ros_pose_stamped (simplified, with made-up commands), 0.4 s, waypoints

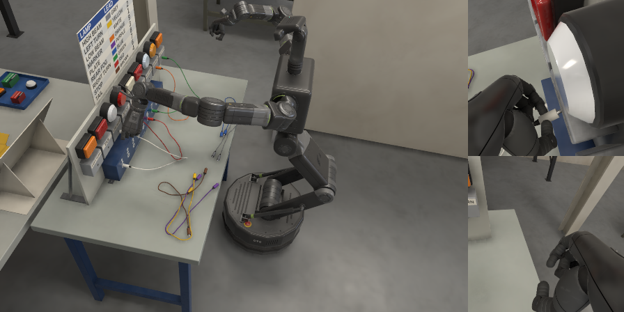R 447 -320 280, 22 27 -94, 78 -63 0, 12, tips 17 28 106, 17 66 108, 6 44 74, -10 40 66, -21 39 59. L 661 395 179, 40 -14 -91, 12 -97 20, 1, tips 18 -35 105, 19 -57 107, 6 -45 63, -10 -43 55, -22 -42 50. Base. Camera 57 1428 1299, 8 -68 -73, -98 -20 8
right_pose: {position: {x: 0.4469, y: -0.3195, z: 0.2803}, orientation: {x: -0.889, y: -0.423, z: -0.158, w: 0.078}}
right_gripper: {position: 0.0121}
right_thumb: {thumb_x: 0.0175, thumb_y: 0.0279, thumb_z: 0.1064}
right_index: {index_x: 0.0173, index_y: 0.0662, index_z: 0.1078}
right_middle: {middle_x: 0.0065, middle_y: 0.0437, middle_z: 0.0744}
right_ring: {ring_x: -0.0097, ring_y: 0.0402, ring_z: 0.0658}
right_little: {little_x: -0.0215, little_y: 0.0392, little_z: 0.0594}
left_pose: {position: {x: 0.6610, y: 0.3948, z: 0.1790}, orientation: {x: 0.973, y: 0.080, z: 0.198, w: 0.089}}
left_gripper: {position: 0.0011}
left_thumb: {thumb_x: 0.0176, thumb_y: -0.0350, thumb_z: 0.1052}
left_index: {index_x: 0.0185, index_y: -0.0570, index_z: 0.1071}
left_middle: {middle_x: 0.0061, middle_y: -0.0452, middle_z: 0.0625}
left_ring: {ring_x: -0.0105, ring_y: -0.0434, ring_z: 0.0554}
left_little: {little_x: -0.0222, little_y: -0.0423, little_z: 0.0501}
base: {forward: 0.0000, left: 0.0000, turn_left: 0.000}

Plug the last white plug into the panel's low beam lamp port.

right_pose: {position: {x: 0.4475, y: -0.3196, z: 0.2801}, orientation: {x: -0.889, y: -0.423, z: -0.158, w: 0.078}}
right_gripper: {position: 0.0119}
right_thumb: {thumb_x: 0.0168, thumb_y: 0.0272, thumb_z: 0.1061}
right_index: {index_x: 0.0169, index_y: 0.0666, index_z: 0.1076}
right_middle: {middle_x: 0.0064, middle_y: 0.0438, middle_z: 0.0746}
right_ring: {ring_x: -0.0097, ring_y: 0.0402, ring_z: 0.0655}
right_little: {little_x: -0.0215, little_y: 0.0391, little_z: 0.0593}
left_pose: {position: {x: 0.6640, y: 0.3969, z: 0.1848}, orientation: {x: 0.974, y: 0.047, z: 0.202, w: 0.094}}
left_gripper: {position: 0.0000}
left_thumb: {thumb_x: 0.0221, thumb_y: -0.0575, thumb_z: 0.0917}
left_index: {index_x: 0.0235, index_y: -0.0350, index_z: 0.0922}
left_middle: {middle_x: 0.0061, middle_y: -0.0452, middle_z: 0.0626}
left_ring: {ring_x: -0.0101, ring_y: -0.0432, ring_z: 0.0556}
left_little: {little_x: -0.0225, little_y: -0.0423, little_z: 0.0499}
base: {forward: 0.0001, left: 0.0000, turn_left: 0.000}
